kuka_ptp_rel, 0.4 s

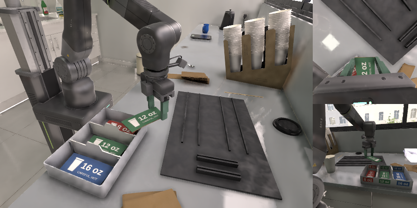R joints 15 28 86 4 64 112, 507 -169 112, 5 6 -100, 79 -62 0, 62. Torso joints 450. Base. Camera 630 -626 448, -22 80 -55, 96 29 4

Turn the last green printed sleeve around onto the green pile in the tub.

PTP_REL {A1 10.76, A2 -2.66, A3 3.76, A4 -0.34, A5 -3.13, A6 24.68}
GRIP(58.8)
